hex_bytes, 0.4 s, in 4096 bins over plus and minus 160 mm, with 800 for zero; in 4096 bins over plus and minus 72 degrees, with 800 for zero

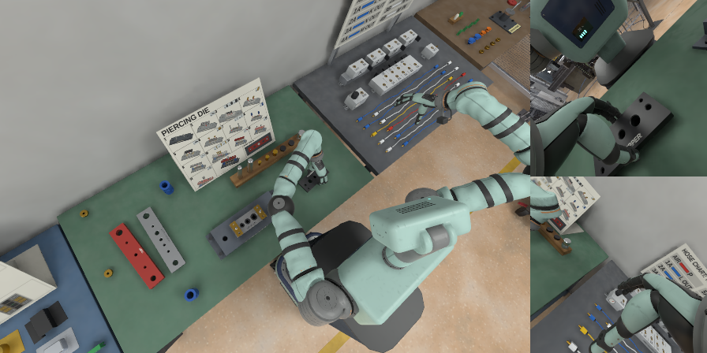R 582 721 544, 0 100 0, -60 0 80, 81, tips 13 -10 103, 20 89 104, 5 90 105. L 293 978 380, 0 100 0, -67 0 74, 51, tips 13 -8 105, 20 -71 105, 5 -72 105. Base. Camera 1844, 8 93 36, 100 -8 0

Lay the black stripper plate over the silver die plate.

8038007FF8008008000008008008008008008008008008008FF8165D97F27FC6D18C3800800800800800800800800800800800800
